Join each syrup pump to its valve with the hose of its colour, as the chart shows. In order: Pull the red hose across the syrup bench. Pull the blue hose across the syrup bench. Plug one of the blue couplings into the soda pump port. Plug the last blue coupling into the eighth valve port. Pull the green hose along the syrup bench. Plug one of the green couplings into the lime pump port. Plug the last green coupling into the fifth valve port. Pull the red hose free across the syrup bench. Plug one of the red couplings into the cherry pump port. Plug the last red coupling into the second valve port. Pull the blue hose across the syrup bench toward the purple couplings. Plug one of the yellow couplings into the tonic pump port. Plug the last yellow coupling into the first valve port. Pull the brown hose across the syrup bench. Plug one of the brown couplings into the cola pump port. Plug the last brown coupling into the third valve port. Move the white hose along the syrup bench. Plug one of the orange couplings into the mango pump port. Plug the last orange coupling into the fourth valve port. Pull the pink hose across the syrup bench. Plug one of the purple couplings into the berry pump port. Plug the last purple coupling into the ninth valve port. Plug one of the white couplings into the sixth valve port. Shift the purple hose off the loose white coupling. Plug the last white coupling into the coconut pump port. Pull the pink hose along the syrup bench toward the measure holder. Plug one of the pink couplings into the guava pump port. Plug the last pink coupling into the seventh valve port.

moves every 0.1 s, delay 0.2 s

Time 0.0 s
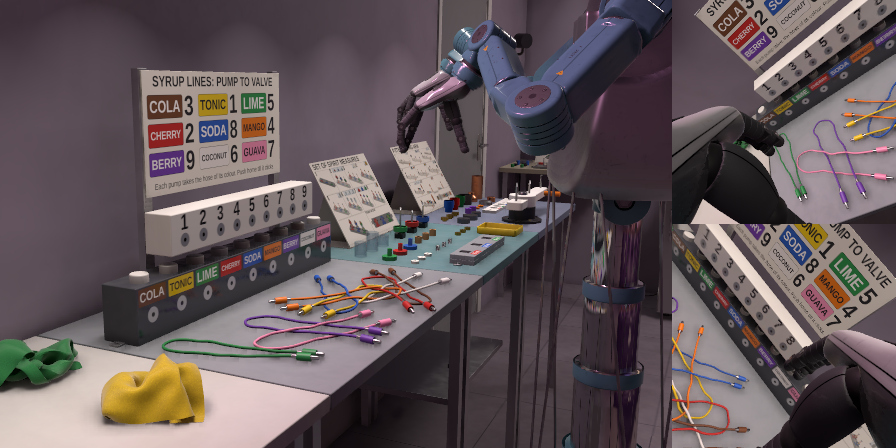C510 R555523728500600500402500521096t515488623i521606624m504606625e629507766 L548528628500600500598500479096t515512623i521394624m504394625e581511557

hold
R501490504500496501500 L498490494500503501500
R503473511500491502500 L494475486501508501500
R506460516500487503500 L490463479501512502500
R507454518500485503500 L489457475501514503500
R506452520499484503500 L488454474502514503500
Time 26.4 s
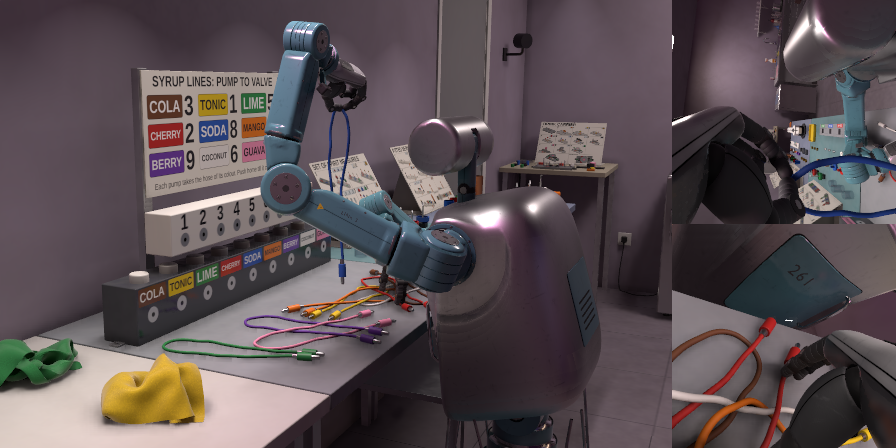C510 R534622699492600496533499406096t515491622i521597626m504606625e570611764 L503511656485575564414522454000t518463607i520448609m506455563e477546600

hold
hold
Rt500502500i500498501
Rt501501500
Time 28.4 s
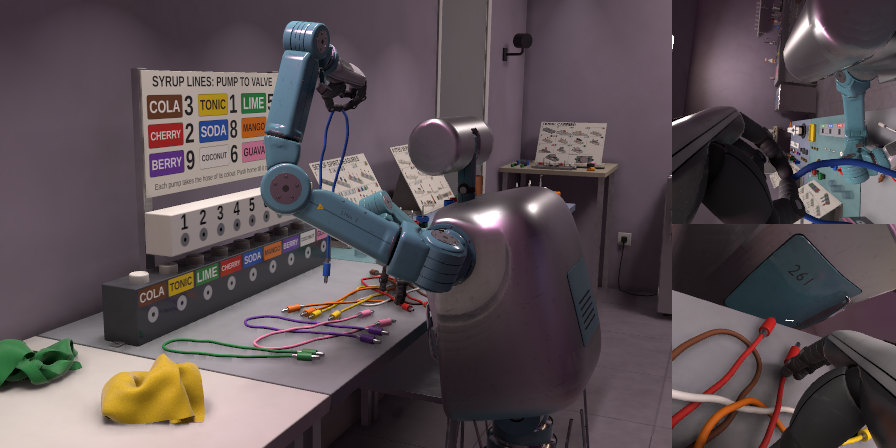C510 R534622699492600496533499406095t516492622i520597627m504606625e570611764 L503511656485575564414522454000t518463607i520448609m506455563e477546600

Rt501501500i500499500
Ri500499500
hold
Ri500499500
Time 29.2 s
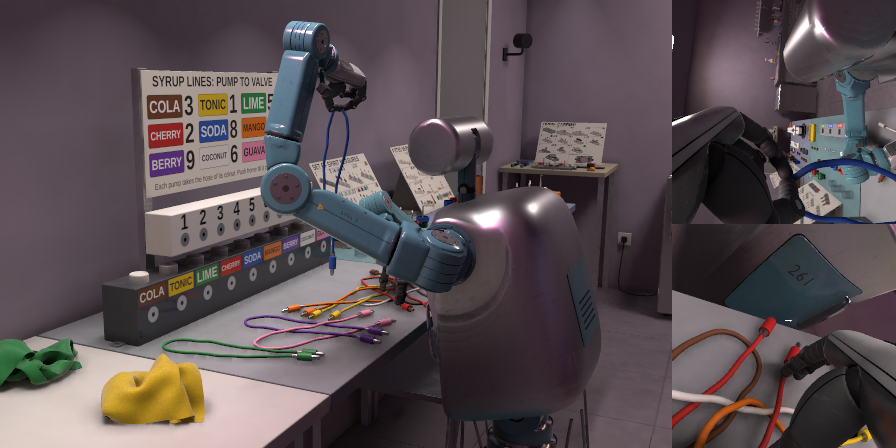C510 R534622699492600496533499406095t517491623i521597626m504606625e570611764 L503511656485575564414522454000t518463607i520448609m506455563e477546600

Rt501501500
hold
hold
Ri500499500
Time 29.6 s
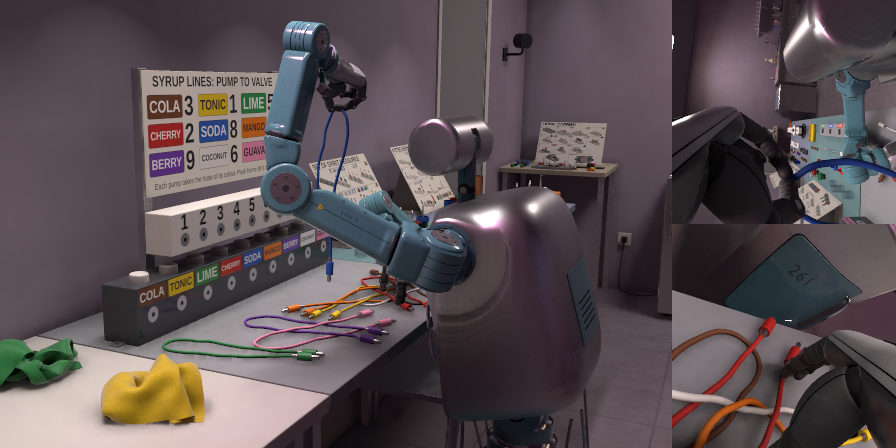C510 R534622699492600496533499406095t517491622i521596627m504606625e570611764 L503511656485575564414522454000t518463607i520448609m506455563e477546600

Ri501500500
Ri501501500
Ri500501499
hold
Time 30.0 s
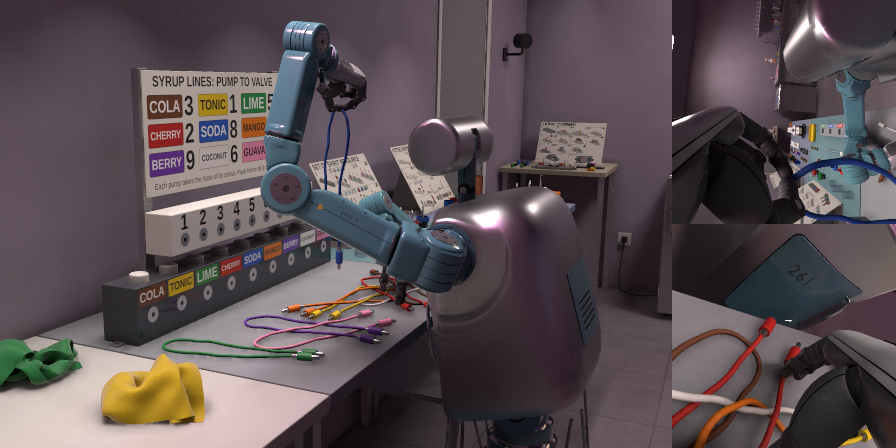C510 R534622699492600496533499406095t517492622i521596627m504606625e570611764 L503511656485575564414522454000t518463607i520448609m506455563e477546600

Ri500502499
hold
Ri500500501
hold
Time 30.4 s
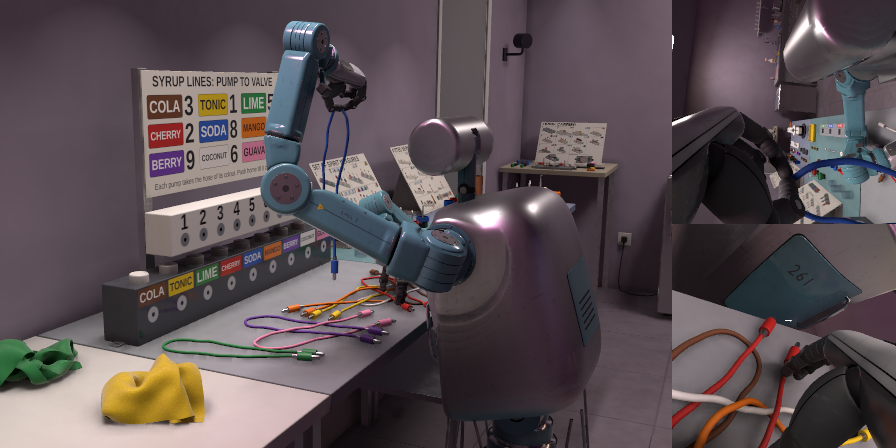C510 R534622699492600496533499406095t517492622i521597626m504606625e570611764 L503511656485575564414522454000t518463607i520448609m506455563e477546600

Ri500499500
Ri500500499
Ri500501499
Ri500501500
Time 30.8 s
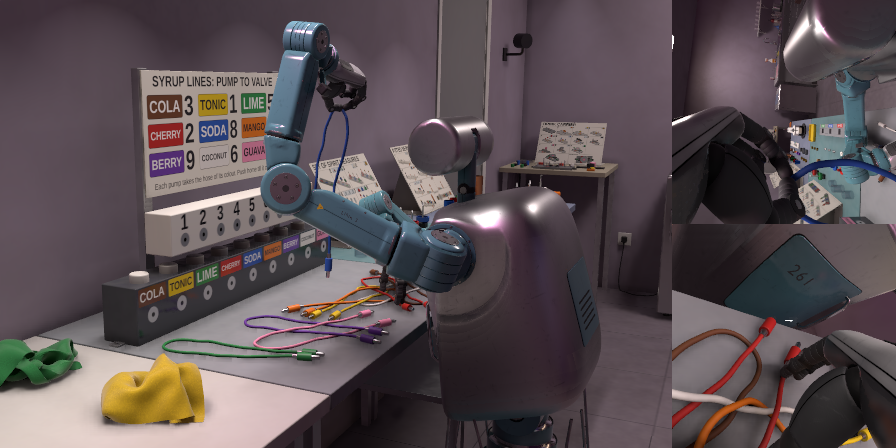C510 R534622699492600496533499406095t517492622i521596626m504606625e570611764 L503511656485575564414522454000t518463607i520448609m506455563e477546600

hold
Ri500499500
hold
R501491505499506499500
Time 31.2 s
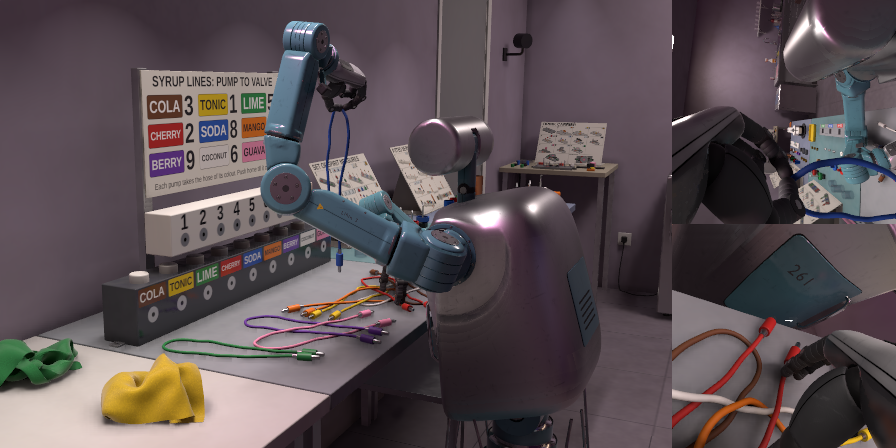C510 R534622699492600496533499406095t517492622i521597626m504606625e570611764 L503511656485575564414522454000t518463607i520448609m506455563e477546600

R503477513499514498500
R505467524498521498500t499498501i500500501
R508463532497525498500t498496501i501507499
R509463537497526498500i501509498
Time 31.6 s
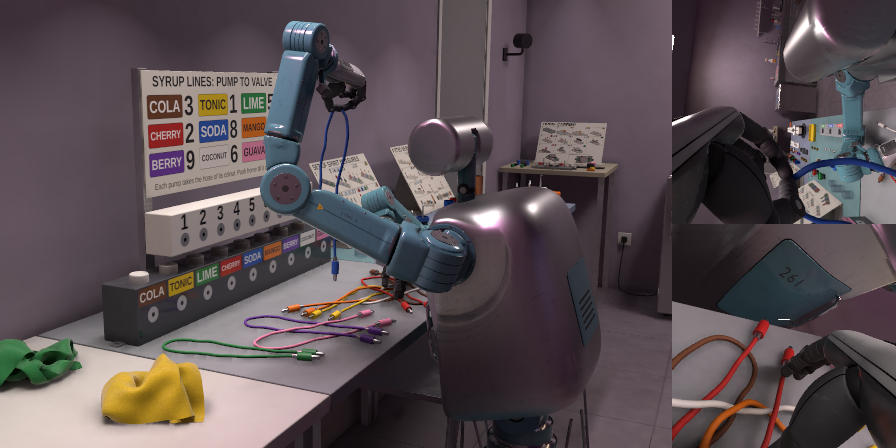C510 R534615703493600496520497402094t517492623i521596626m504606625e575606768 L503511656485575564414522454000t518463607i520448609m506455563e477546600

R509464538497525498500
R509464539496525498500
R509464539496525498500
R509464538497525499500
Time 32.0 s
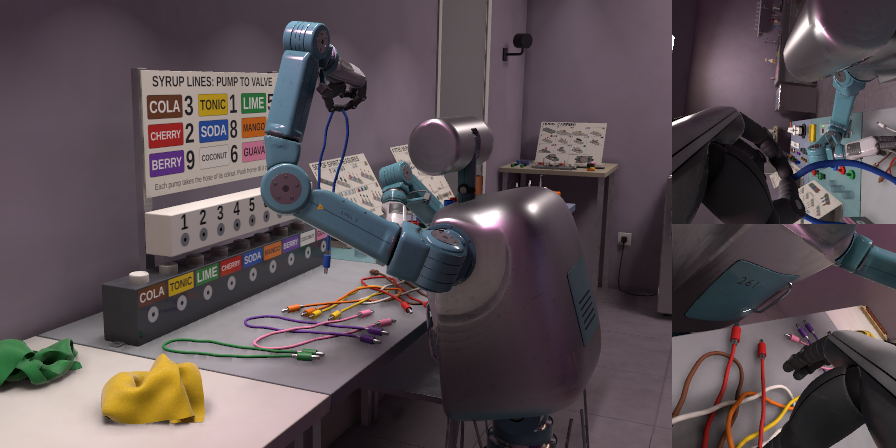C510 R538600719494600493482492402096t516488623i522605624m504606625e592596776 L503511656485575564414522454000t518463607i520448609m506455563e477546600

R508464538497524499500
R508464538496524499500
R508464538497524500500
R509463538497523500500
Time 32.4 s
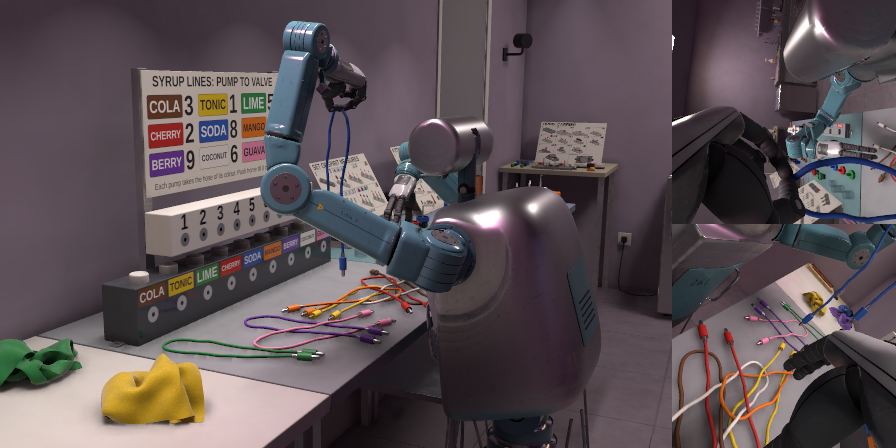C510 R542584735492599490448487415096t515488623i522605624m504606625e605587778 L503511656485575564414522454000t518463607i520448609m506455563e477546600

R509463538497521501500
R508463537498520501500
R507463537498518501500
R507466534498515500500
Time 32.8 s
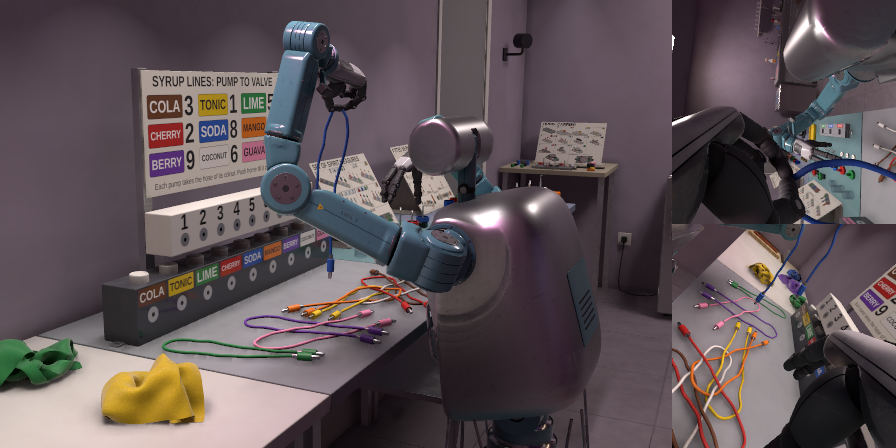C510 R545568751488598488424483438096t515488623i522605624m504606625e610580778 L503511656485575564414522454000t518463607i520448609m506455563e477546600

R506471530499511500500e494483500
R504481519500507500500e497484500
R502492508e499492500
hold
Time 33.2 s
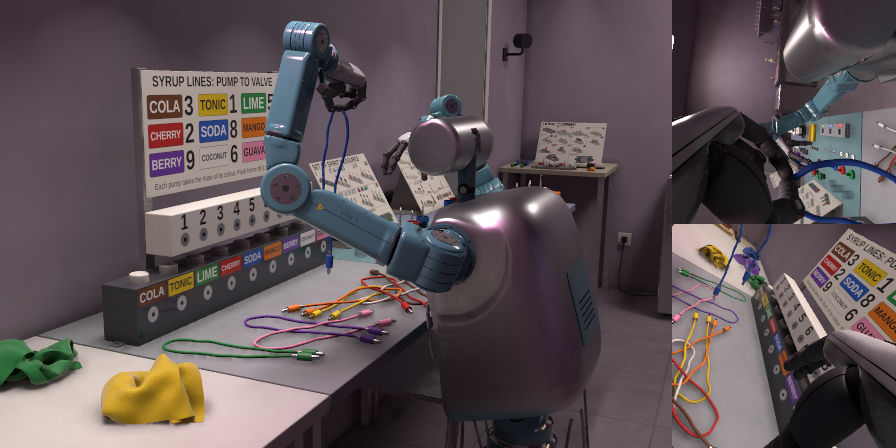C510 R548554765484598488413480455096t515488623i522605624m504606625e608573778 L503511656485575564414522454000t518463607i520448609m506455563e477546600

R499500500
hold
hold
hold
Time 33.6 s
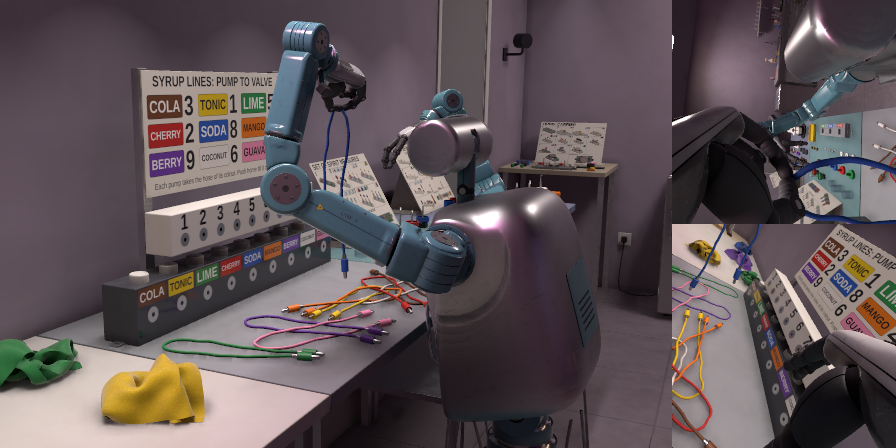C510 R548553766484598488412481456096t515488623i522605624m504606625e608573778 L503511656485575564414522454000t518463607i520448609m506455563e477546601

hold
hold
hold
hold
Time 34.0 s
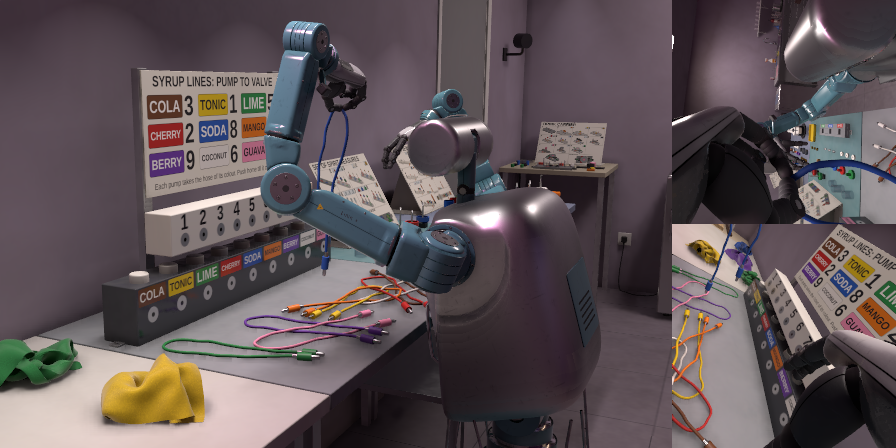C510 R548553766484598489412481456096t515488623i522605624m504606625e608573778 L503511656485575564414522454000t518463607i520448609m506455563e477546601

hold
hold
hold
hold
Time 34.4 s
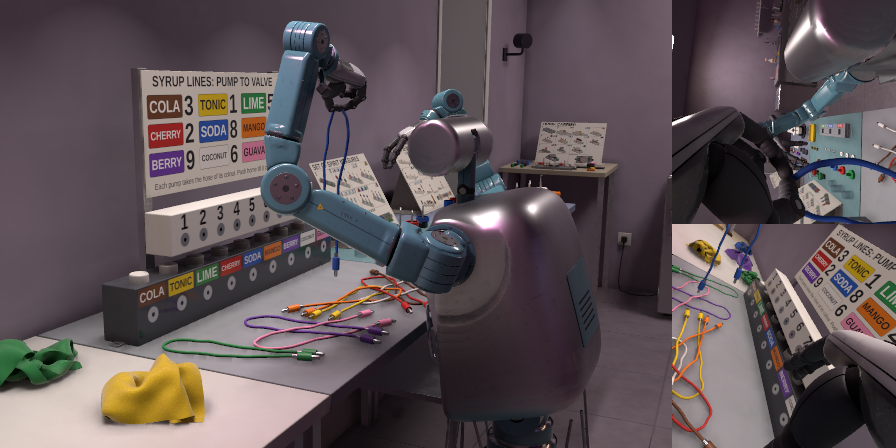C510 R548553766485598489412481456096t515488623i522605624m504606625e608573778 L503511656485575564414522454000t518463607i520448609m506455563e477546601

hold
hold
hold
hold
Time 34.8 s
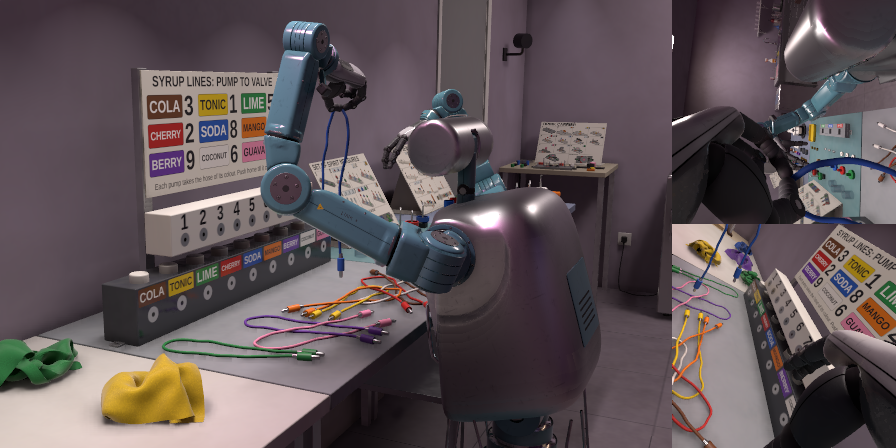C510 R548553766485598489412481456096t515488623i522605624m504606625e608573778 L503511656485575564414522454000t518463607i520448609m506455563e477546601

hold
hold
hold
hold
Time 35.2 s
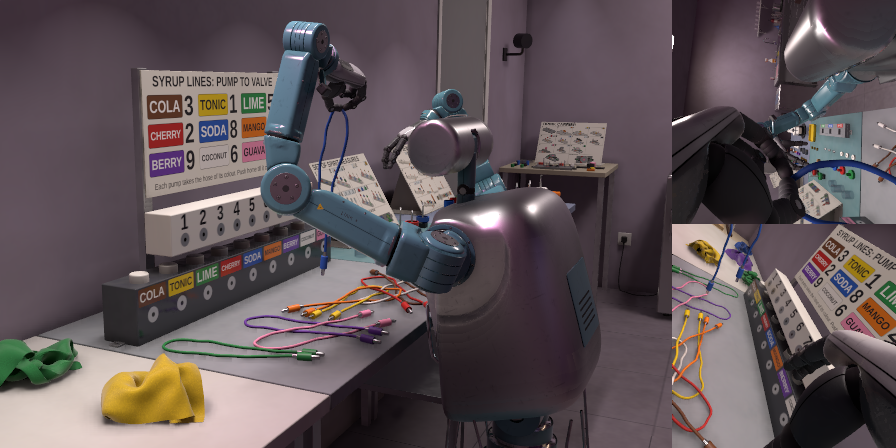C510 R548553766485598489412481456096t515488623i522605624m504606625e608573778 L503511656485575564414522454000t518463607i520448609m506455563e477546601

hold
hold
hold
hold
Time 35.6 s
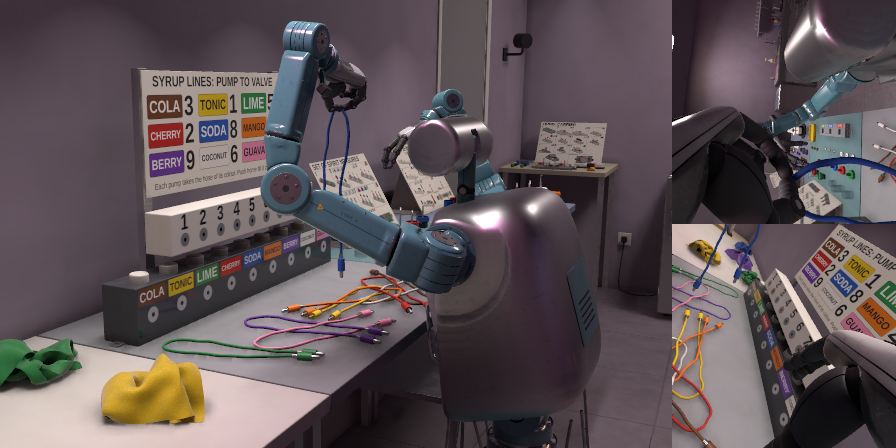C510 R548553766485598489412481456096t515488623i522605624m504606625e608573778 L503511656485575564414522454000t518463607i520448609m506455563e477546601

hold
hold
hold
hold
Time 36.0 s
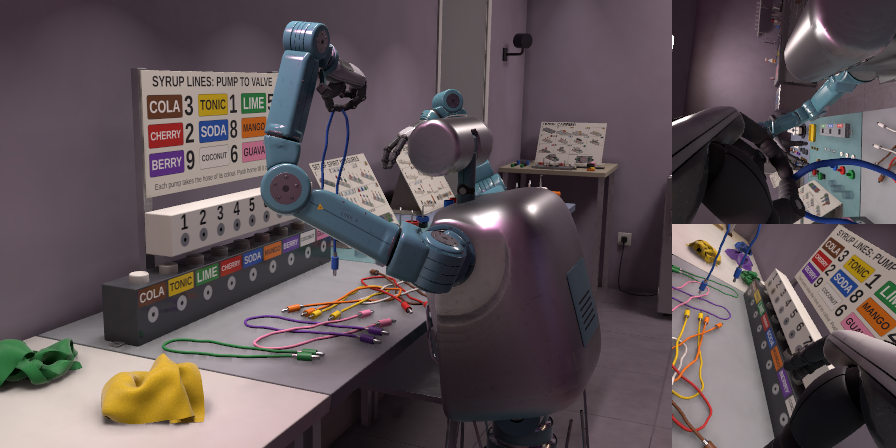C510 R548553766485598489412481456096t515488623i522605624m504606625e608573778 L503511656485575564414522454000t518463607i520448609m506455563e477546601

hold
hold
hold
hold
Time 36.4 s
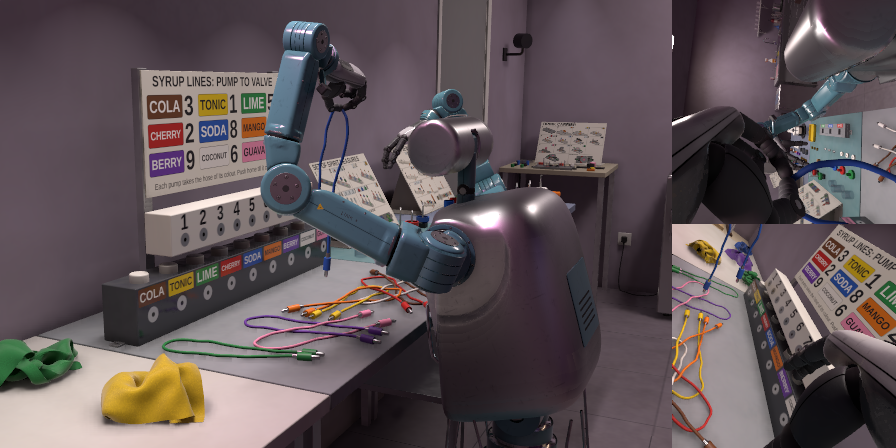C510 R548553766485598489412481456096t515488623i522605624m504606625e608573778 L503511656485575564414522454000t518463607i520448609m506455563e477546601

hold
hold
hold
hold
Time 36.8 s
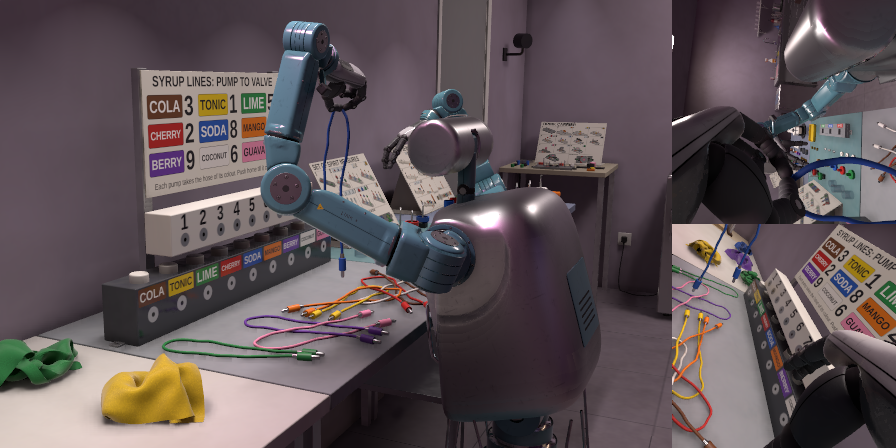C510 R548553766485598489412481456096t515488623i522605624m504606625e608573778 L503511656485575564414522454000t518463607i520448609m506455563e477546601

hold
hold
hold
hold
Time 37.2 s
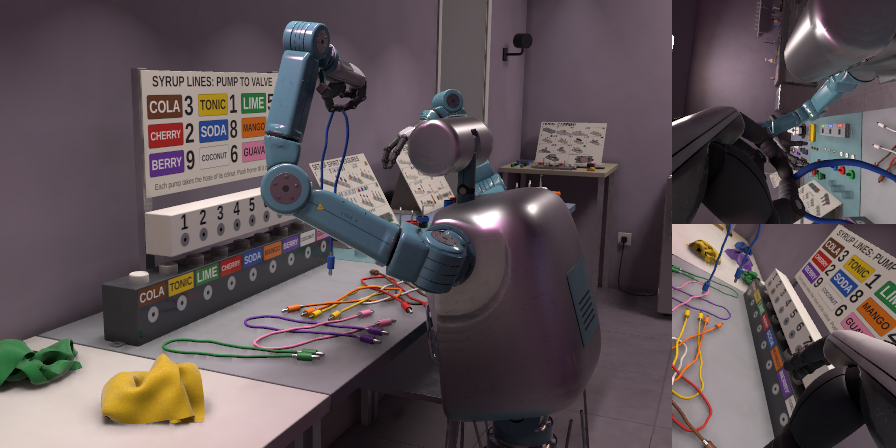C510 R548553766485598489412481456096t515488623i522605624m504606625e608573778 L503511656485575564414522454000t518463607i520448609m506455563e477546601

hold
hold
hold
hold
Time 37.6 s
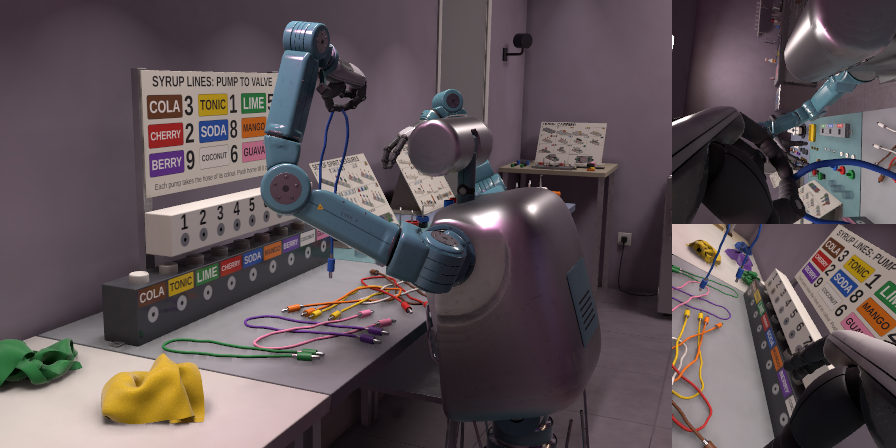C510 R548553766485598489412481456096t515488623i522605624m504606625e608573778 L503511656485575564414522454000t518463607i520448609m506455563e477546601

hold
hold
hold
hold
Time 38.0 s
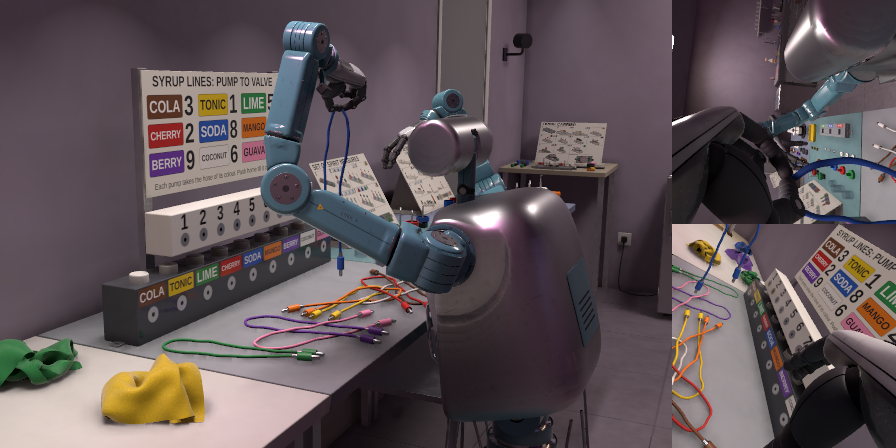C510 R548553766485598489412481456096t515488623i522605624m504606625e608573778 L503511656485575564414522454000t518463607i520448609m506455563e477546601

hold
hold
hold
hold
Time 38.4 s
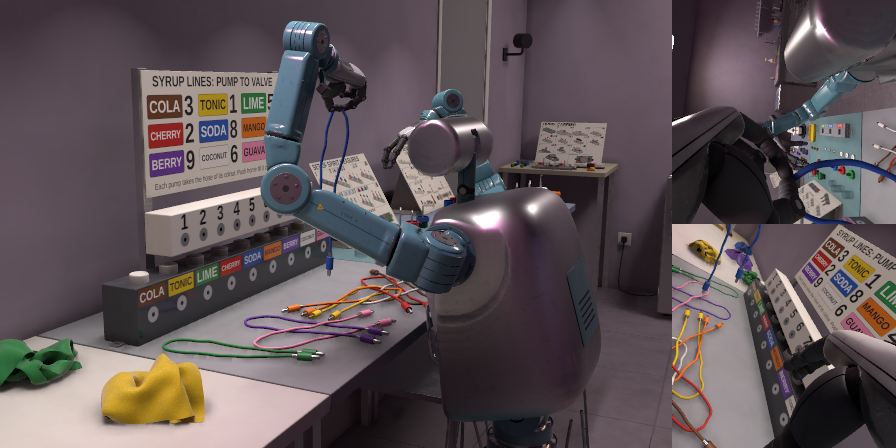C510 R548553766485598489412481456096t515488623i522605624m504606625e608573778 L503511656485575564414522454000t518463607i520448609m506455563e477546601

hold
hold
hold
hold
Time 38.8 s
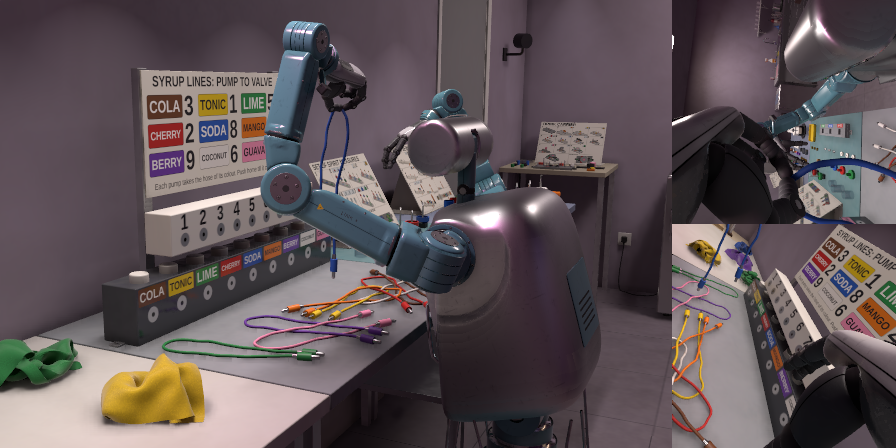C510 R548553766485598489412481456096t515488623i522605624m504606625e608573778 L503511656485575564414522454000t518463607i520448609m506455563e477546601

hold
hold
hold
hold
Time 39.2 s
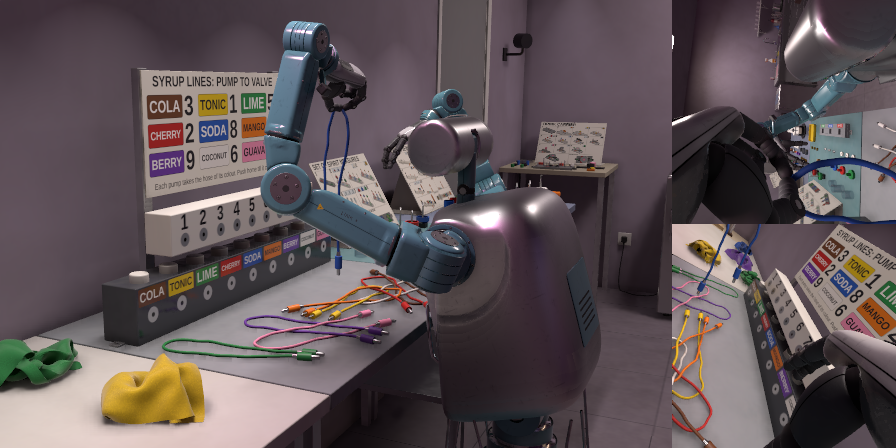C510 R548553766485598489412481456096t515488623i522605624m504606625e608573778 L503511656485575564414522454000t518463607i520448609m506455563e477546601

hold
hold
hold
hold
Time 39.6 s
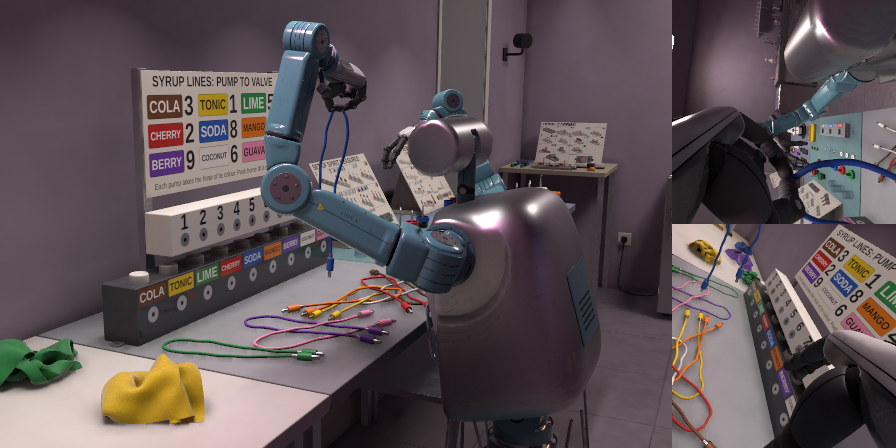C510 R548553766485598489412481456096t515488623i522605624m504606625e608573778 L503511656485575564414522454000t518463607i520448609m506455563e477546601

hold
hold
hold
hold
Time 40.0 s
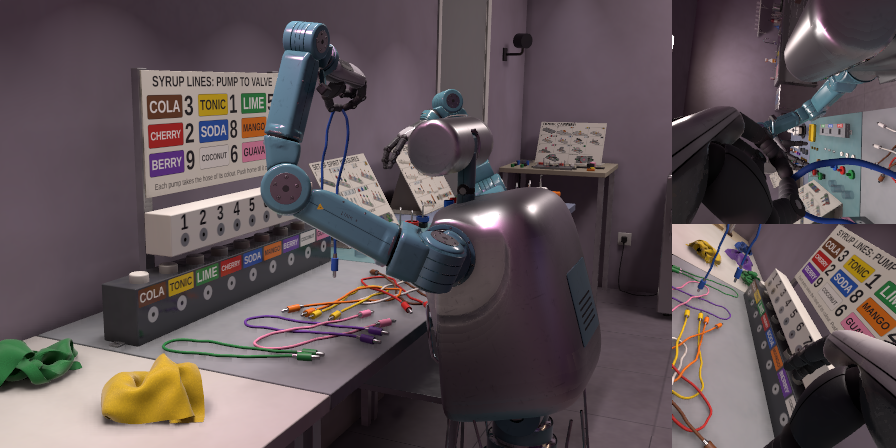C510 R548553766485598489412481456096t515488623i522605624m504606625e608573778 L503511656485575564414522454000t518463607i520448609m506455563e477546601

hold
hold
hold
hold
